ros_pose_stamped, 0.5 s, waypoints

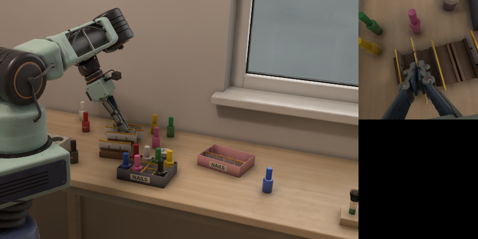R 544 338 59, 32 -40 -86, -77 -64 1, 2. Camera -329 -894 637, 64 69 -34, 75 -66 4
pose: {position: {x: 0.5435, y: 0.3376, z: 0.0587}, orientation: {x: 0.874, y: -0.406, z: 0.240, w: 0.118}}
gripper: {position: 0.0022}

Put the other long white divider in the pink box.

pose: {position: {x: 0.5457, y: 0.3341, z: 0.1073}, orientation: {x: 0.870, y: -0.414, z: 0.239, w: 0.120}}
gripper: {position: 0.0000}
